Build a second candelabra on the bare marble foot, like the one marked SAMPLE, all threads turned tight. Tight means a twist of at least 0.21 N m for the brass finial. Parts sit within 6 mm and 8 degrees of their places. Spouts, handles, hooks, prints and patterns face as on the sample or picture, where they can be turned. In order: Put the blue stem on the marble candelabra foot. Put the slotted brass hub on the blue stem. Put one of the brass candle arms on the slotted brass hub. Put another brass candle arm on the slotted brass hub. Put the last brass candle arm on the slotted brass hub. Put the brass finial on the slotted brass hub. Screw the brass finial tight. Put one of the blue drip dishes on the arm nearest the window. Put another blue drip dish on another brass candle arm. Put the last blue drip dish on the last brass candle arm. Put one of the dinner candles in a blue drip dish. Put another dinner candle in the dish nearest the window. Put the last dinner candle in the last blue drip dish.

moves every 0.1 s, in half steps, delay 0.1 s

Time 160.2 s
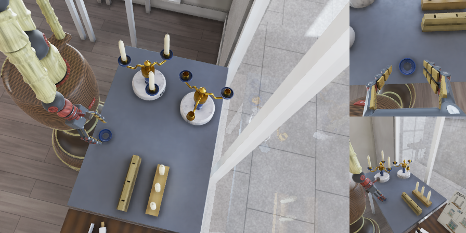C567 R431802359546588489477500403095e384643398

R508530502
R508532500500500500474
R506528501
R504516501
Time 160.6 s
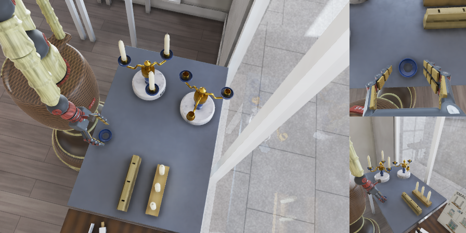C567 R433809360546588490477501403096e386648396

R502506500
hold
hold
R498496500500500500480
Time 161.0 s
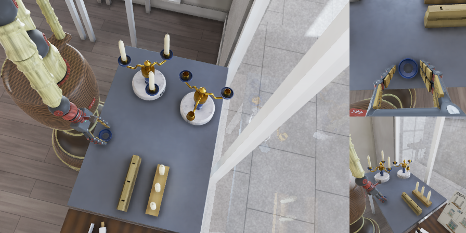C567 R433811360546588490477500403070e387650395

hold
hold
hold
hold
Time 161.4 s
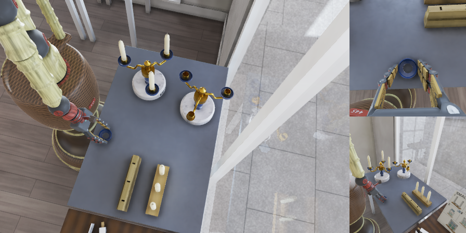C567 R433811360546588490477500403062e387650395

hold
R500498502500500500490
hold
hold
R498498500
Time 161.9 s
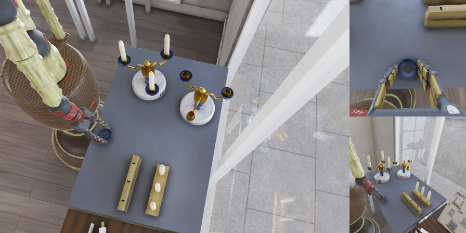C567 R433811360546588490477500403061e387650395

hold
hold
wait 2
R500480500e496488511
R504460501500496500500
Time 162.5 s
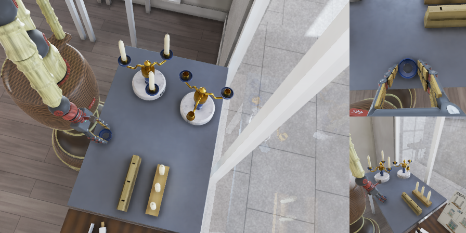C567 R433811360546588490477500403061e387650395

R522432502500492498500
R543420508502488498500
R566412507504488499500
R580416508504488499500
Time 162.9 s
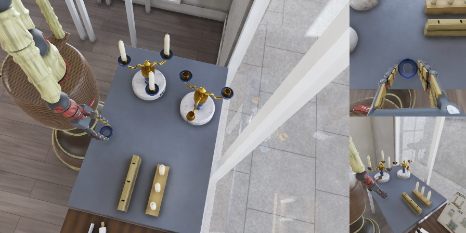C567 R438799360547588491481500402061e386641398

R590420509505488497500
R594422510503488496500
R594426510503488496500
R598430511503490496500
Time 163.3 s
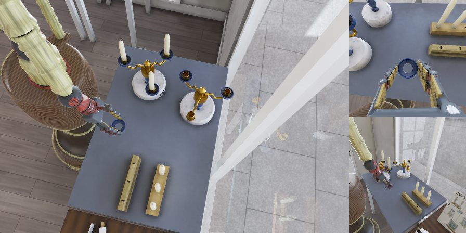C567 R455783362547588497489502401061e392629399

R600434509502490498500
R602436510500492498500
R602440510500492498500
R604442510500492498500
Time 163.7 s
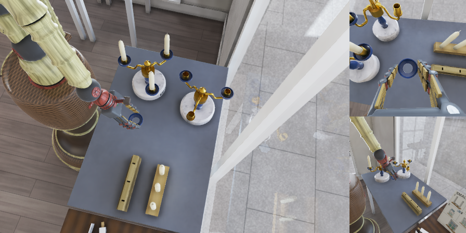C567 R475771364547588500495503400061e399621399

R604444510500492498500
R606448509500492498500
R608454509500492498500
R609460507498492500500
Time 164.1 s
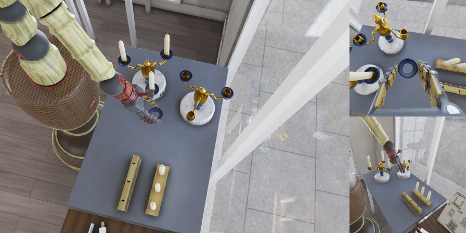C567 R497760366547588503501503400061e406618399

R611468507498492500500
R608476509498492498500
R597494507498492498500
R578508505496492497500
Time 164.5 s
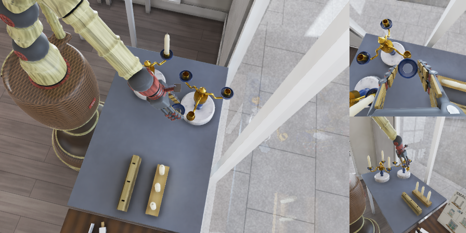C567 R519755367546589504507502400061e418621398

R550516504498494498500
R528516501498496498500
R508510500
hold
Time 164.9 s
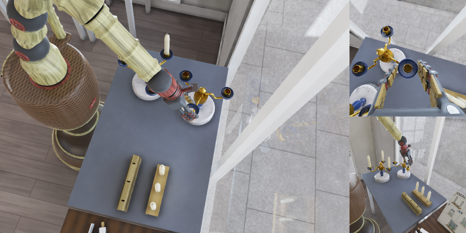C567 R532758368546589505511500401061e427626396

R496496499500500498500
R496496499
hold
hold
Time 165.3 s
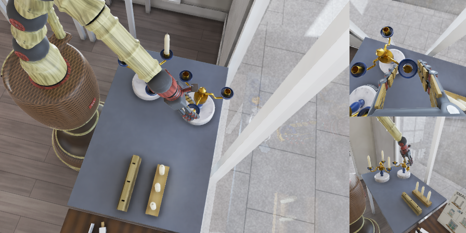C567 R532758368547588505512500401061e427626396

hold
hold
R494496497
hold
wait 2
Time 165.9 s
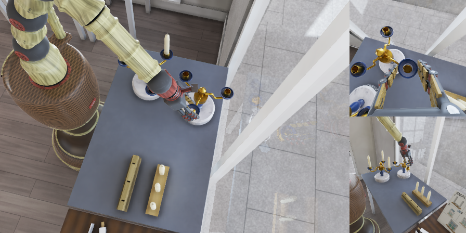C567 R532758368547588505512500401061e427626396

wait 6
R496500499502500500500
R496502499
R496504499504500499500
R498506500504500499500
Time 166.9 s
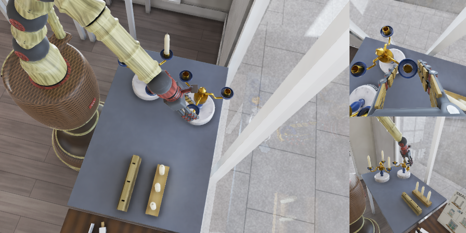C567 R532759368547588506511501401061e428627395

R496508499
R496508499502500498500
R496508499
R496508499
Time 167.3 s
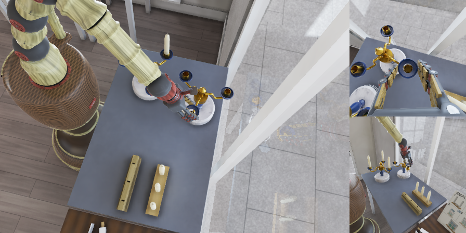C567 R532761368547588508512503401061e429628394

R498506500
R498506500
R498508500
R496508499
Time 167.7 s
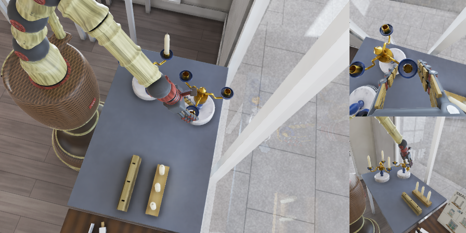C567 R532763368547588508512503401061e430629394

R496508499
R496506499
R498508500
R498506500
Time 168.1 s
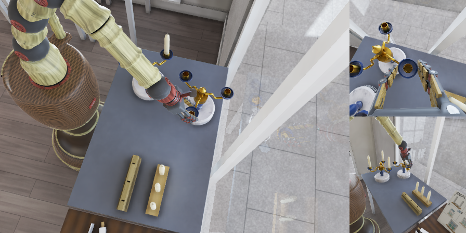C567 R532765369548588508511503401061e431630393

R498508500
R498506498
R498508498
R496508499
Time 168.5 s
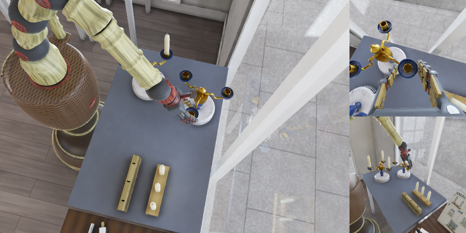C567 R532768368548588508512503401061e432631393

R496508499
R496508499
R496508499
R496508501
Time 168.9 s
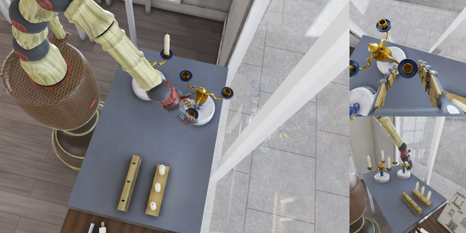C567 R532770368548588508511503401061e433632392

R498508500
R498506500
R496504499
hold
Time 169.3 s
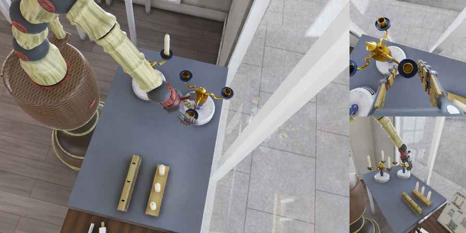C567 R532772369548587508511503401061e434633392

hold
hold
R498500500500500502517
hold
hold
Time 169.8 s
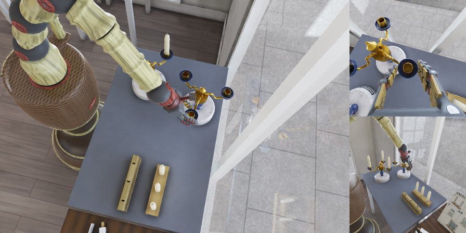C567 R532772368548588508511503401061e434633392

R496500501
hold
hold
hold
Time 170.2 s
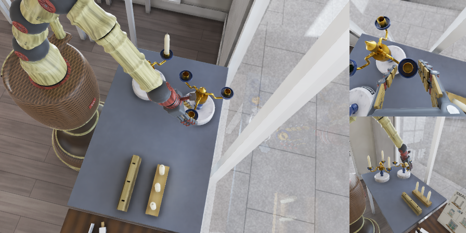C567 R532772369547588508512503401069e435633392

hold
hold
hold
R490482498
R479466494502500498500
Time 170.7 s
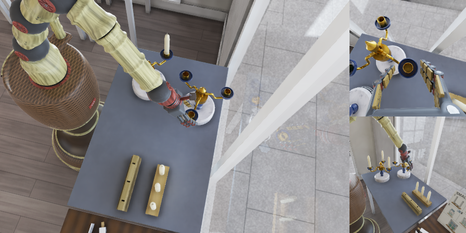C567 R532772369547588508511503401078e435633392

R462448484501506494500
R449444472502512488500
R434450450503518484500
R424466432501522484479
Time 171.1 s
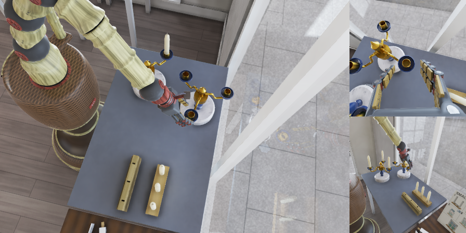C567 R526764366551586507508503400078e426627393

R418486421501524486500
R418498419498524487500
R420512417496524487500
R424520418494524487500
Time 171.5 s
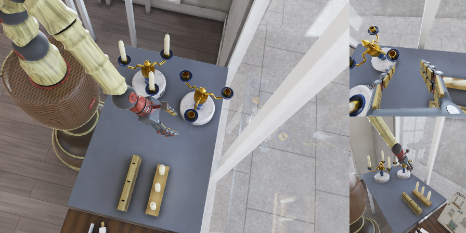C567 R511760351560580499492505400078e413625391

R426532418494526487500
R430538419492526486500
R438552423491524484500
R447558426489522482500
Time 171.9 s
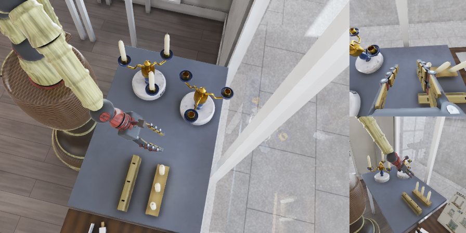C567 R496766334567573486476503403057e405631388

R465562438489520482500e508566459
R483554452489516482500
R498544471492510486500
R505526485494506491500
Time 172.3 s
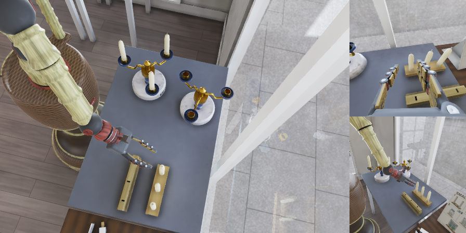C567 R489778321573563472464501407057e405643381

R505510497497504495500
R502502500
hold
hold
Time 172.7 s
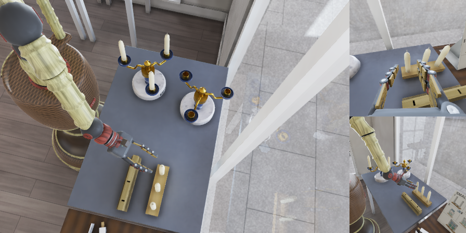C567 R489782319575559468461500408057e407648378

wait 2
R500496502
R501496504
hold
R501496504
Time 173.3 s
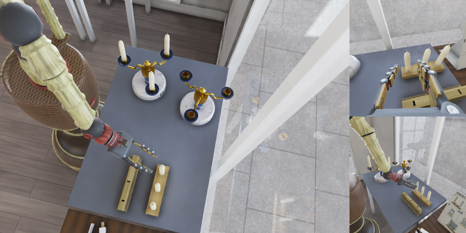C567 R490782319574559468461500408057e407648378

hold
hold
hold
R511506496
R527518489
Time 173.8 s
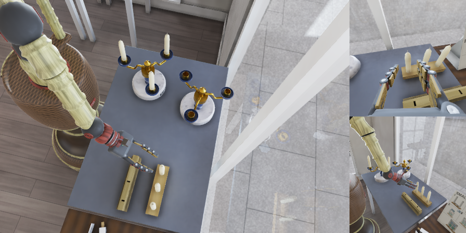C567 R490782319574559468461500408057e407648378

R542530482498500500500
R549534479498500500474
R540528483
R526518491
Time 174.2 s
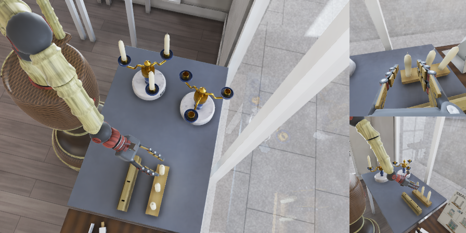C567 R498788316575558468461500408057e413654374

R511506498
hold
R498498502
R498498502500500500463
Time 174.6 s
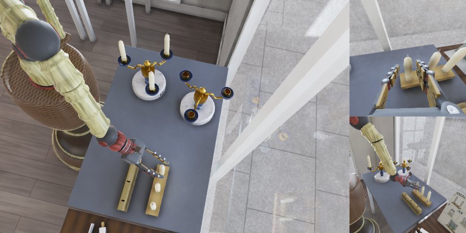C567 R502791314575558468461500408048e416657373

hold
hold
hold
hold
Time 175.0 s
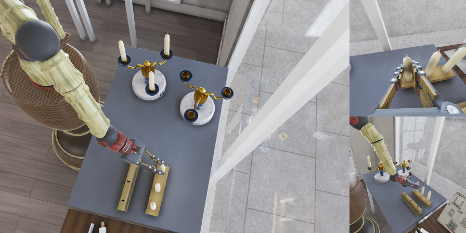C567 R501791314575558468461500408022e416658373

hold
hold
hold
R498482502
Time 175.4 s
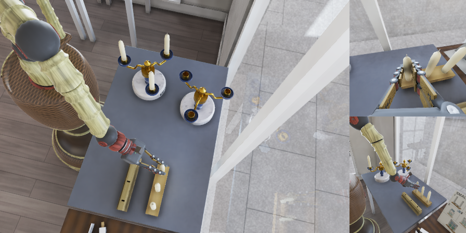C567 R501791314575558468461500408021e416658373

R498468502
R498456502
R500454502
R503446507500498500500
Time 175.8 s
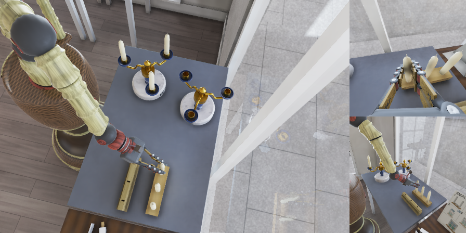C567 R501785314575558468460500408021e415654374

R509438516500496500500
R520424532500492500500
R529414549500490500500
R537408560500490500500
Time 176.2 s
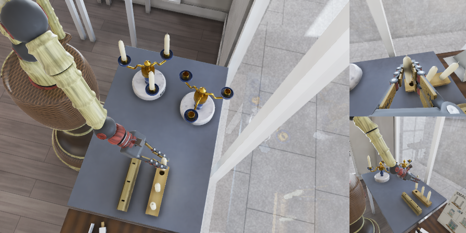C567 R504773318576558470464500407021e411646380

R542410567500490500500
R545416572500490500500
R547422572500488498500
R550428577500488498500
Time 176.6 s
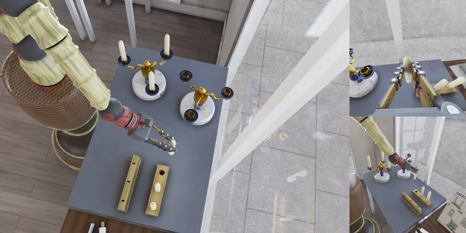C567 R512756332577559475470499405021e407636391

R552432579502488498500
R553436584502486498500
R554444586503486496500
R556458586503484496500
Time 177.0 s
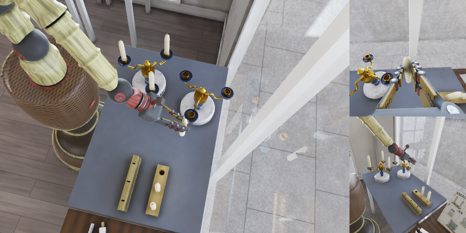C567 R523743348579558482478500403021e404630399

R556472586500482498500
R550490577500482500500
R540506565500484500500
R526516544500486500500
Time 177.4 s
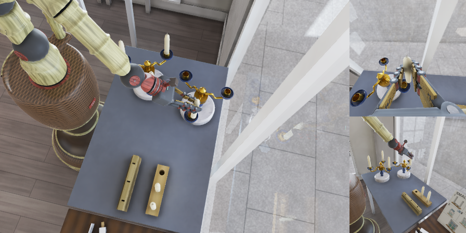C567 R534739365581558491489500401021e406628403

R513516525
R504508509500494498500
hold
hold
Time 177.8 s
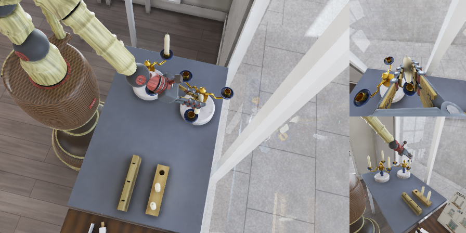C567 R538742370581558496495500400021e410630403

R496496499
hold
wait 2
R494496497
R495496495
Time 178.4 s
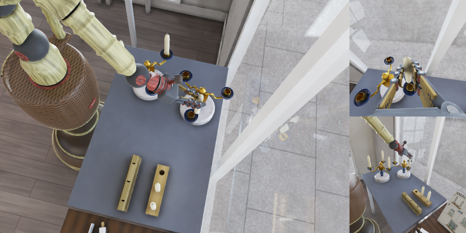C567 R538742370582558496495500400021e411630403

hold
hold
hold
hold
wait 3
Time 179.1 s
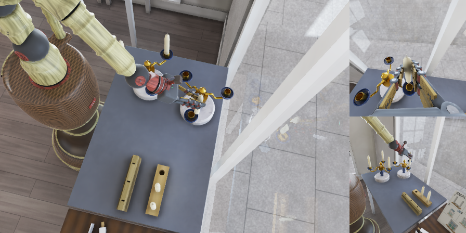C567 R537742369582558496495500400021e411630403

hold
R482502497502500500500
R471506494504500501500
R467512491504500501500
R475518493504500501500
R486518497
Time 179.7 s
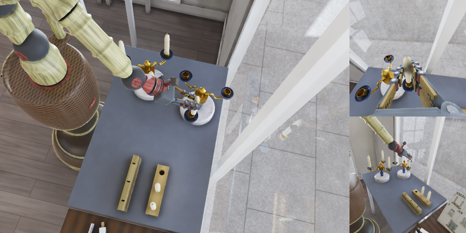C567 R533743368581558497495502400021e409629402

R496512499
R498506500
R498508500
R496510499
